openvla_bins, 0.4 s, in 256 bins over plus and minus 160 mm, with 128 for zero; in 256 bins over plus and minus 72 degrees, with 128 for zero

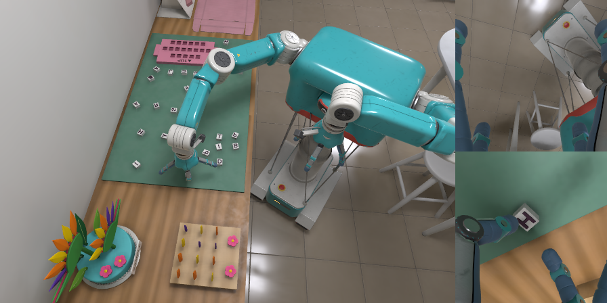R -140 68 1015, -3 51 86, 16 85 -50, 35, tips 0 -24 123, 96 0 109, 0 24 123, -96 0 109. L 269 -4 835, -2 51 86, -82 -50 28, 126, tips 0 73 123, 73 0 123, 0 -73 123, -73 0 123. Base. Camera 983, 2 -51 -86

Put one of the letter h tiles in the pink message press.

125 131 134 128 128 128 71 128 128 128 128 128 128 128 128 128 128 128 128 128 128 128 128 128 128 255 128 128 128 128 128 128 128 128 128 128 128 128 128 128 128
